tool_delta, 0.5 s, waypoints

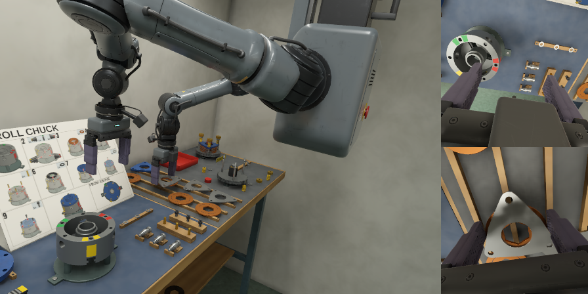R -158 475 1113, -1 100 0, 47 0 88, 91. L -250 301 748, 0 100 0, 48 0 88, 94. Base. Camera 1376, 4 28 96, 99 -14 0

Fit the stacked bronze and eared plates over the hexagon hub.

R410654435500499500490 L500500500
